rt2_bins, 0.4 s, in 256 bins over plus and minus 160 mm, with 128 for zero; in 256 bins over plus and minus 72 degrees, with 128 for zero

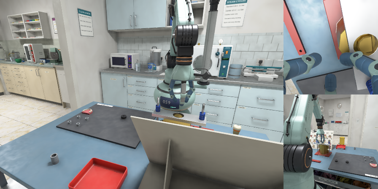R 493 140 1043, -1 1 -100, 72 -70 -2, 31, tips 0 -24 146, 20 12 147, -20 12 147. Base. Camera 1071 222 1262, -86 -39 -32, -41 91 0

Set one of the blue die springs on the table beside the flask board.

0 161 91 157 128 127 101 200 128 128 128 128 128 128 128 128 128 128 128 128
